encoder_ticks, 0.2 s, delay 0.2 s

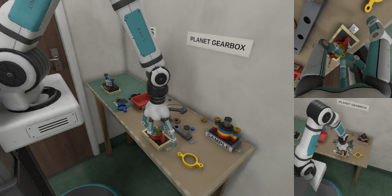R joints 23 28 129 -1 23 170, 421 -154 57, 0 0 -100, -98 22 0, 11, tips 0 -13 132, 89 -29 145, 8 10 132, -8 11 132, -100 -33 140. Torso joints 706. Base. Camera 106 -549 511, 49 72 -50, 82 -57 -2
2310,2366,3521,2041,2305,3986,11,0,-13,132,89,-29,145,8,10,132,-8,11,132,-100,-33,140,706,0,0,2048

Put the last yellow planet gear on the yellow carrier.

2314,2379,3516,2055,2299,3975,0,0,-7,127,89,-29,145,5,5,128,-5,7,129,-101,-33,140,706,0,0,2048
